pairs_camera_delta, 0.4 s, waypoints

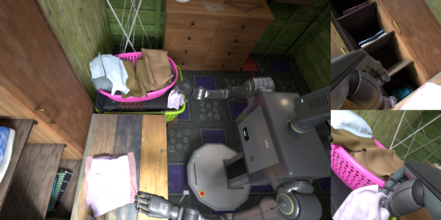R 99 -145 1397, -26 24 94, -53 -84 7, 0, tips 18 51 146, 25 69 148, 5 68 148, -15 64 145, -33 66 130. L -110 433 891, -70 13 70, 66 51 56, 37, tips 18 -28 148, 25 -83 149, 5 -83 149, -15 -83 145, -33 -85 130. Camera 1616, 8 -49 -87

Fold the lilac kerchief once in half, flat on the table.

R: position x=+0 y=+0 z=+0 rotation rx=+0.1 ry=+0.0 rz=+0.0 thumb thumb_x=+2 thumb_y=+9 thumb_z=-3 index index_x=+0 index_y=-6 index_z=-2 middle middle_x=+0 middle_y=-4 middle_z=-2 ring ring_x=+0 ring_y=+0 ring_z=+0 little little_x=+0 little_y=+0 little_z=+0 | L: position x=+0 y=+0 z=+0 rotation rx=+0.1 ry=+0.0 rz=+0.0 grip=+1 thumb thumb_x=+0 thumb_y=+0 thumb_z=+0 index index_x=+0 index_y=+0 index_z=+0 middle middle_x=+0 middle_y=+0 middle_z=+0 ring ring_x=+0 ring_y=+0 ring_z=+0 little little_x=+0 little_y=+0 little_z=+0
